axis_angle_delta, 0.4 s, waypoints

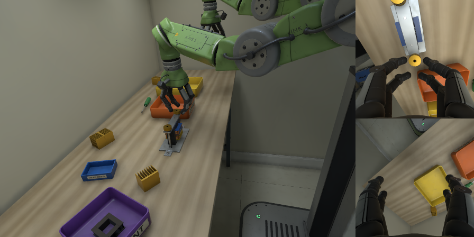R 408 -431 229, 0 0 -100, 55 84 0, 126, tips 18 -74 147, 18 74 147, -18 74 147, -18 -74 147. L 458 -31 94, -2 -7 -100, 98 -22 0, 32, tips 18 25 147, 18 -24 147, -18 -15 144, -18 16 144. Base. Camera 212 621 435, 32 -81 -49, -94 -31 -11

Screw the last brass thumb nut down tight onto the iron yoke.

right middle: 0.0 0.0 0.0
left position: 1.5 0.4 0.1; rotation: 0.00 0.00 1.00 53.7; thumb: 0.0 0.0 0.0; index: 0.0 0.0 0.0; middle: 0.0 -0.8 0.2; ring: 0.0 0.8 0.3
base: 0.0 0.0 0.0
